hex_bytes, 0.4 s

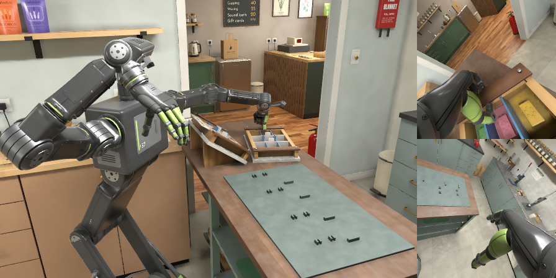R -120 290 783, 0 100 0, 91 0 -40, 96, tips 15 -12 123, 21 106 124, 4 106 125, -13 107 122, -28 104 102. L 296 632 1761, 0 100 -1, -1 -1 -100, 23, tips 18 -20 107, 17 -72 108, 6 -45 62, -10 -43 56, -22 -42 51. Base. Camera 687, -1 36 93, 100 3 0

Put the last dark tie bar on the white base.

800800800800800800000800800800800800800800800800800800800800800800800800800800800800B217FA8187F47F77CC80180081988480281984D80882083E800800800
